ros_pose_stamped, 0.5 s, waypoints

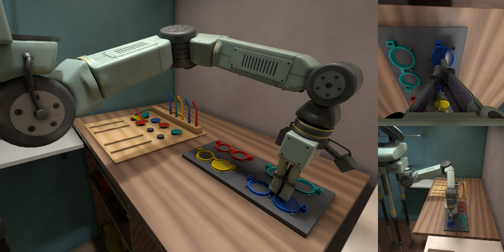R 612 -288 843, 1 16 -99, -100 5 0, 0. Base. Camera 207 -403 1135, 64 67 -37, 73 -68 3
pose: {position: {x: 0.6124, y: -0.2881, z: 0.8432}, orientation: {x: -0.689, y: 0.721, z: 0.055, w: 0.057}}
gripper: {position: 0.0000}
base: {forward: 0.0000, left: 0.0000, turn_left: 0.000}

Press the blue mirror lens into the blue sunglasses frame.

pose: {position: {x: 0.6122, y: -0.2862, z: 0.8240}, orientation: {x: -0.688, y: 0.720, z: 0.063, w: 0.063}}
gripper: {position: 0.0004}
